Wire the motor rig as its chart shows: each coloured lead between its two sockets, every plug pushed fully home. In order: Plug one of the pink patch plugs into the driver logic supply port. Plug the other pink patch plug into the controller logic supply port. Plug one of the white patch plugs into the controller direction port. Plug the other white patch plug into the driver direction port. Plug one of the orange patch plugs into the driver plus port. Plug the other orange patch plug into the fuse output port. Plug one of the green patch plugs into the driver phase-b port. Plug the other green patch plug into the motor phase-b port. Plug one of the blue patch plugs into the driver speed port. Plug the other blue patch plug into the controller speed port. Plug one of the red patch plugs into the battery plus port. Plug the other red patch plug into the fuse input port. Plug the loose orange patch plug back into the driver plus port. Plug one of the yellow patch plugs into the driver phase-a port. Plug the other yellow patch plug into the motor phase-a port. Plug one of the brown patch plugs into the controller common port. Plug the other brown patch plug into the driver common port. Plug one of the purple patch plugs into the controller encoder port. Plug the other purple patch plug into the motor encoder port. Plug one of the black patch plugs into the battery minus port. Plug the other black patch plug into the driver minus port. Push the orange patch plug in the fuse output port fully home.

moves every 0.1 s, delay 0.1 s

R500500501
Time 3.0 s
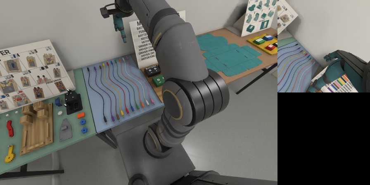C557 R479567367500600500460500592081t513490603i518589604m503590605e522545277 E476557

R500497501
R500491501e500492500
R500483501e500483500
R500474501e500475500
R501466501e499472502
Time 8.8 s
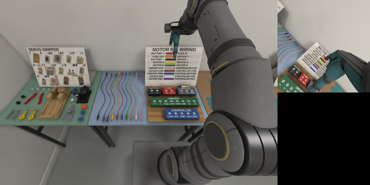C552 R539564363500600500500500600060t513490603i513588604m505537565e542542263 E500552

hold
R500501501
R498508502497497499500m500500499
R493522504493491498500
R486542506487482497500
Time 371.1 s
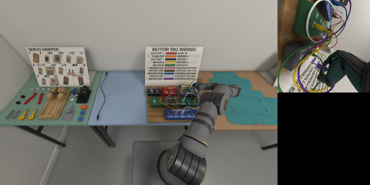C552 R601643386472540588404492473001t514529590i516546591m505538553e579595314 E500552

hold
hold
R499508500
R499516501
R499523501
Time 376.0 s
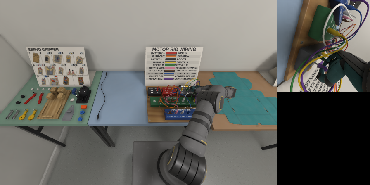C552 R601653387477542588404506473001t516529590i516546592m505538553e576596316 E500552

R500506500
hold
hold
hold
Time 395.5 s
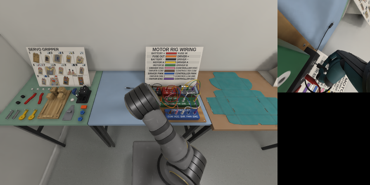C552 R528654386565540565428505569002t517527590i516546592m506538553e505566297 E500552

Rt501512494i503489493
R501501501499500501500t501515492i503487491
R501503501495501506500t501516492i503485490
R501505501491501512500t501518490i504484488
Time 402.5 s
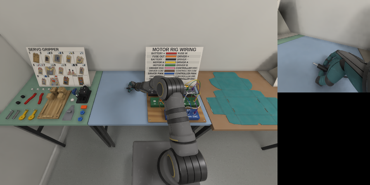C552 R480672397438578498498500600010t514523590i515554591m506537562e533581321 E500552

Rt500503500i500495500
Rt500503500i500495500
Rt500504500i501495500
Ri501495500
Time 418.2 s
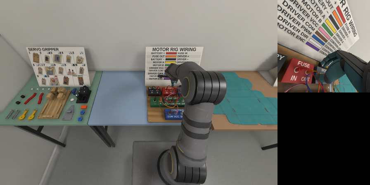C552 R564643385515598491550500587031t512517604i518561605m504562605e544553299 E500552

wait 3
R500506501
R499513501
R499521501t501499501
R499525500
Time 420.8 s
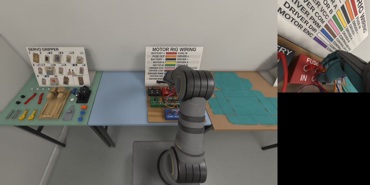C552 R564655385515598491550500587032t513517605i518561605m504562605e542558305 E500552

hold
Rt500507499i500496500m500494499
hold
Ri500496501m500495500
Rt500504500i500496500m500496500
Rt500503500i500495500m500496500
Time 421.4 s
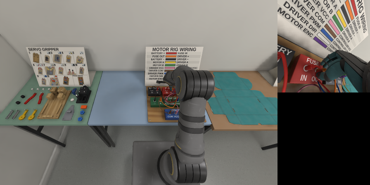C552 R564655385515598491550500587020t513524604i518557606m504556605e542558305 E500552

Ri500493499m500495500
Rt500504500m500495500
Ri500495500m500496500
Rt500504500i500496500m500495500
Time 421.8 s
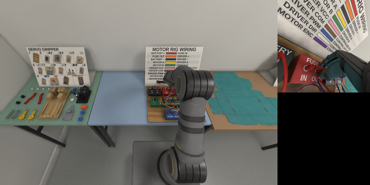C552 R564655385515598491550500587011t513527604i518551605m504551605e542558305 E500552

Rt499500500i500496500m500495500
Rt500499500i500495500m500495500
Ri500496500m500501500
Ri500495500
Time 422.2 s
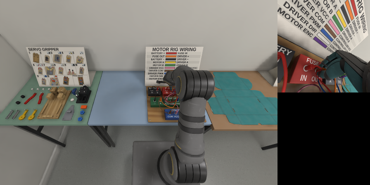C552 R564655385515598491550500587007t513527605i518546605m504547606e542558305 E500552

Rt500502500i500498500m500498500
Rt501513496i499493497m500494498
Rt502520493i499488494m500491497
Ri499489495
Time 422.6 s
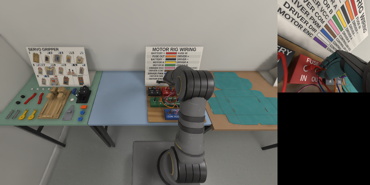C552 R563655385515598491550500587003t513529604i518544605m503546606e542558305 E500552

Rt502520492i499488494m501492496
Rt502522491i498488494m501490495
Rt502522490i499487494
Rt502523490
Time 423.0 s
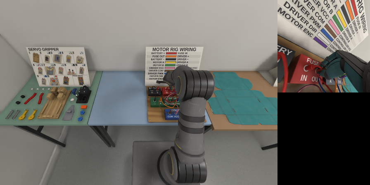C552 R563655385515598491550500587000t513532604i519537602m503547606e542558305 E500552

Rt503525488i498490495m501487494
Rt505528486i499487493m502485493
Rt506530484i500486492m503484492
Rt506531484m504484492
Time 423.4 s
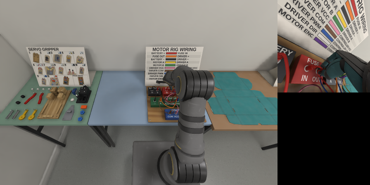C552 R563655385515598491550500587000t511532604i517535602m501547607e542558305 E500552

hold
R502500500t506528485i499488493m504486493
R501501500t505527487i499489494
R501502500t505526487
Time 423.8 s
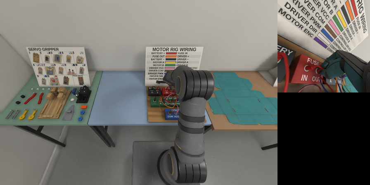C552 R563655385515598491550500587000t511532604i517535602m504548608e542558305 E500552

R500504501t505525488i499491495
R500505501m499484492
R500507500t505525489
Rt505524489i499492496
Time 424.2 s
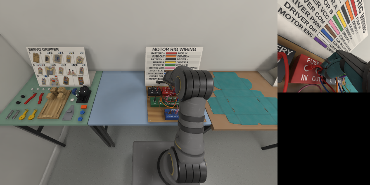C552 R563656385516598491550500587000t510532604i517534602m503548607e542558306 E500552

R501507500m501485493
hold
hold
R501504501t505523490
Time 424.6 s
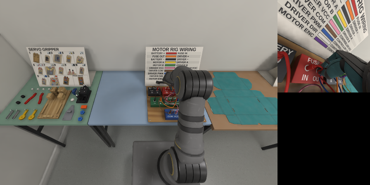C552 R563656385516598491550500587000t510532604i517535603m504548607e541558306 E500552

Rt504514494i500500499m500492496
R501502501t503497500i501518504m500506498
Rt502484501i502528504m500514499
R501501500t502482501i502527503m500513499
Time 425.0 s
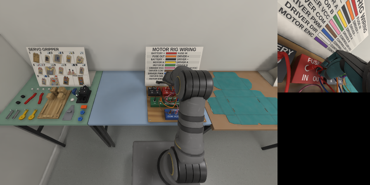C552 R563656385515598491550500587008t512529604i518545605m503553606e542559306 E500552

Rt502481500i500523499m500513499
Rt501487499i499509499m500506499
R500498500t501491499i499503500
R500494500i499499500
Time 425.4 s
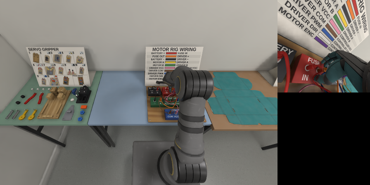C552 R563656385515598491550500587042t513510604i518566605m503565605e542558305 E500552

R501488500t500498500i500498500
R501474500
R501461500t499504500
R500447501t499506500
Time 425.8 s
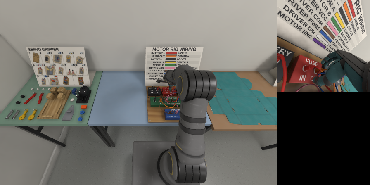C552 R563652385515598491550500587044t513508604i518564605m503565605e542557304 E500552

R500439500
R496434499
R491434497
R478440492
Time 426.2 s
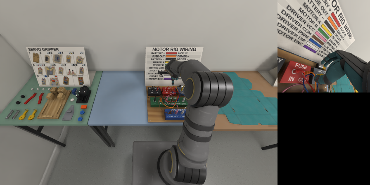C552 R562631384515598491550500587038t513514604i518564605m503565605e545550294 E500552

R466449487m500499500
R453462482499500499500
R444474479498500497500
R439484477497500496500
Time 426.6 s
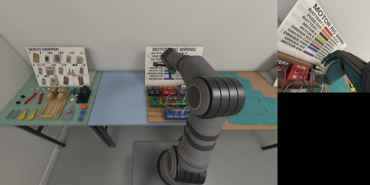C552 R550617380516598491550500587037t513514604i518564605m503564605e542546286 E500552

R437489477496500495500
R437493476496500494500
R436496477495500493500
R435499477495500493500
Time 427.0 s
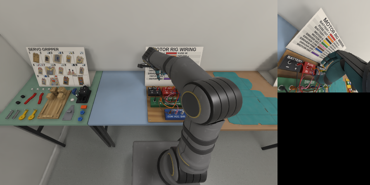C552 R533614373521597488550500587037t513514604i518564605m503564605e539546284 E500552

R435502478495500493500e478507512
R436504478496500493500
R436506478496500494500
R440506480497500495500
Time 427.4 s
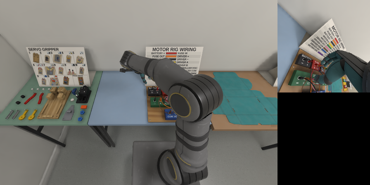C552 R513615366529594483550500587037t513514604i518564605m503564605e533548287 E500552

R446505482
R458504486499500498500
R471503490
hold
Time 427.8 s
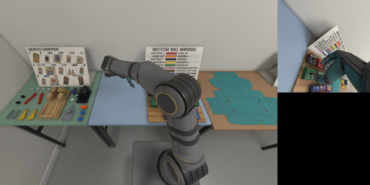C552 R496616360533593481550500587037t513514604i518564605m503564605e524552292 E500552

R493500497
R499500499
hold
hold
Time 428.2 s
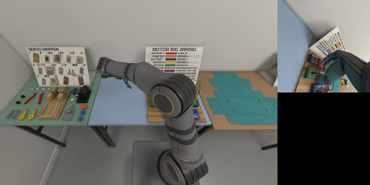C552 R494617359533593481550500587037t513514604i518564605m503564605e523552292 E500552

hold
hold
hold
R502499501
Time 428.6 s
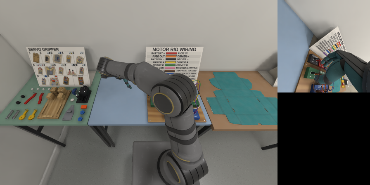C552 R494617359532593481550500587037t513514604i518564605m503564605e523552292 E500552

hold
hold
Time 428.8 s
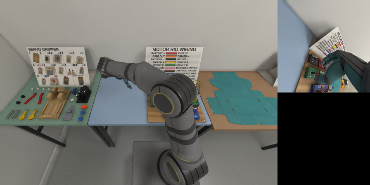C552 R494617359533593481550500587037t513514604i518564605m503564605e523552292 E500552

hold
hold
hold
hold
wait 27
done
